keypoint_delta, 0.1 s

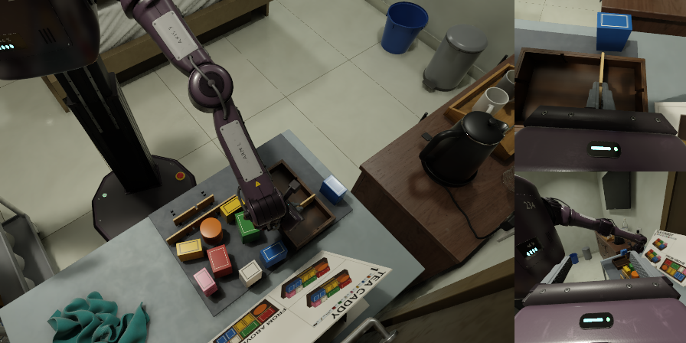R -508 538 394, 93 7 37, 36 11 -92, 110. L 140 961 419, 52 76 40, 61 0 -79, 4. Base. Camera 1015, 2 87 49, 100 -2 0

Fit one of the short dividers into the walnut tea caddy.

R500500500500500499500500499 L500504499497501504502501497 B500500500
